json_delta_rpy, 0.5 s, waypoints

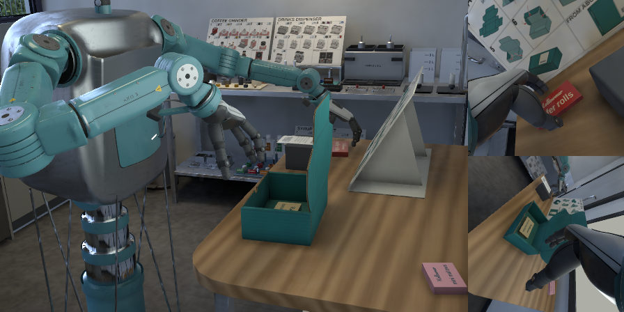R 479 -202 204, 33 -7 -94, 20 98 0, 92, tips 15 -7 125, 21 100 126, 4 100 125. L 534 552 31, -1 -1 -100, -99 -16 1, 68, tips 15 -5 124, 21 -88 125, 4 -88 125. Base. Camera 830 -1115 539, -35 88 -31, 93 36 -5

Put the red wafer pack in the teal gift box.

{"right": {"position": {"x": 0.1, "y": 0.0, "z": -0.1}, "grip": 0.95, "thumb": {"thumb_x": 0.1, "thumb_y": 0.0, "thumb_z": 0.0}, "index": {"index_x": -0.1, "index_y": -0.4, "index_z": 0.0}, "middle": {"middle_x": 0.1, "middle_y": 0.2, "middle_z": 0.0}}, "left": {"position": {"x": 0.3, "y": 0.4, "z": -16.5}, "rotation": {"roll": 0.1, "pitch": -0.1, "yaw": 0.0}, "grip": 0.60, "thumb": {"thumb_x": 0.0, "thumb_y": -5.8, "thumb_z": 0.0}, "index": {"index_x": 0.0, "index_y": 5.5, "index_z": 0.0}, "middle": {"middle_x": 0.0, "middle_y": 4.8, "middle_z": 0.0}}, "base": {"forward": 0.0, "left": 0.1, "turn_left": 0.0}}
